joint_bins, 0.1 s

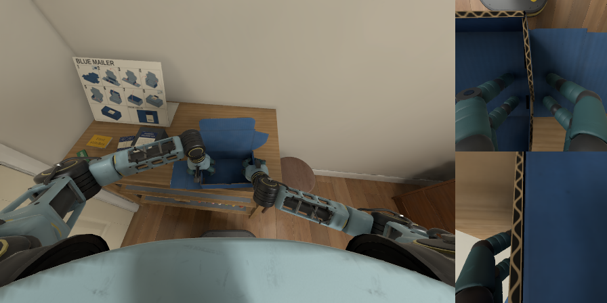R joints 15 40 -68 120 -19 -71 -13, 426 -107 833, 76 4 -64, -5 100 0, 6, tips 18 -12 129, 19 10 128, -19 9 129, -19 -12 130. L joints 48 37 -77 107 52 -86 -22, 401 109 821, 5 1 -100, -1 100 1, 42, tips 19 27 131, 19 -31 131, -19 -25 131, -19 25 131. Torso joints 740. Base. Head 0 58. Camera 120 0 1425, 53 0 -85, 0 -100 0

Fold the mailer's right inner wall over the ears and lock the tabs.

128 128 128 128 128 128 128 0 128 128 128 128 128 128 128 128 128 128 128 128 128 128 128 128 128 128 128 78 128 128 128 128 129 128 128 128 128 128 128 128 128 128 128 128 128 128
